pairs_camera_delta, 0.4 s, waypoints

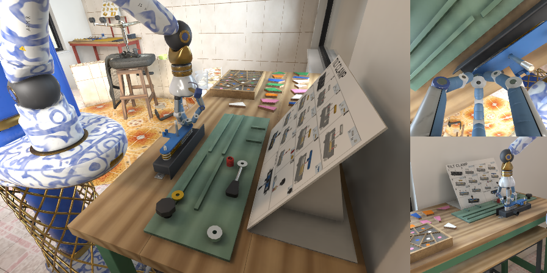R -58 -57 704, 6 85 52, -100 6 1, 23, tips 0 -20 146, 18 9 147, -17 10 146. Base. Camera 1246, -6 -85 -52

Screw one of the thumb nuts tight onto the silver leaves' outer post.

position x=+0 y=-1 z=+0 rotation rx=+2.7 ry=+42.1 rz=+25.7 grip=-15 thumb thumb_x=+0 thumb_y=+9 thumb_z=-4 index index_x=-15 index_y=-6 index_z=-7 middle middle_x=+12 middle_y=-8 middle_z=-6 | base forward=+0 left=+0 turn_left=+0.0
